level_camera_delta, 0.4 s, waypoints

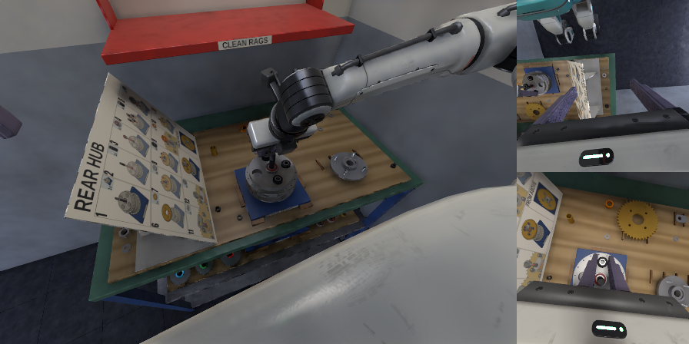R 22 368 365, -17 87 47, 94 0 33, 25. L -321 118 129, 0 100 0, -91 0 -40, 128. Base. Head -24 52. Camera 500, 0 79 62, 100 0 0

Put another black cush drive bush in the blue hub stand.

R500511501500500500475 B500500500 E500500
